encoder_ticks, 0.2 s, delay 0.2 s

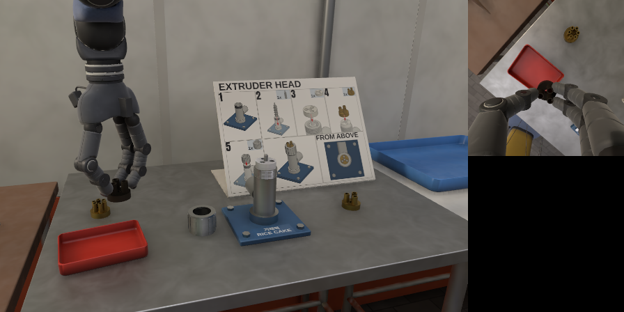R joints 122 -9 -126 69 -61 44 -128, 851 204 137, -1 0 -100, 46 -89 0, 24, tips 0 -25 176, 15 20 178, -15 22 178. Torso joints 520. Camera 208 360 401, 80 -51 -33, -53 -85 1
3434,1948,611,2839,1350,2545,587,24,0,-25,176,15,20,178,-15,22,178,520

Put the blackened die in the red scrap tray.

3400,1923,605,2814,1367,2517,601,9,0,-13,172,15,11,175,-15,14,176,520
